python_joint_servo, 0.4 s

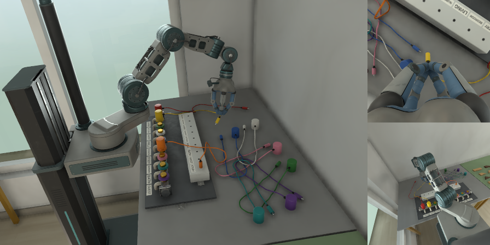R joints -38 23 39 83 25 72 -81, 575 140 96, -22 -20 -96, 25 94 -25, 0, tips 0 -8 160, 11 0 160, 0 11 159, -12 0 160. Torso joints 583. Base. Camera 291 -1046 782, 7 85 -52, 98 -14 -10
arm.servo_j([-0.665, 0.394, 0.682, 1.453, 0.430, 1.249, -1.415])
arm.gripper.move(0.000)
arm.move_thumb(0.000, -0.008, 0.160)
arm.move_index(0.011, 0.000, 0.160)
arm.move_middle(0.000, 0.011, 0.159)
arm.move_ring(-0.012, 0.000, 0.160)
torso.move(0.583)
base.move(0.000, 0.000, 0.000)

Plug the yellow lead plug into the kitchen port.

arm.servo_j([-0.865, 0.804, 0.405, 1.713, 0.067, 1.062, -0.880])
arm.move_thumb(0.000, 0.004, 0.154)
arm.move_index(-0.002, 0.000, 0.153)
arm.move_middle(0.000, -0.001, 0.153)
arm.move_ring(0.002, 0.000, 0.153)
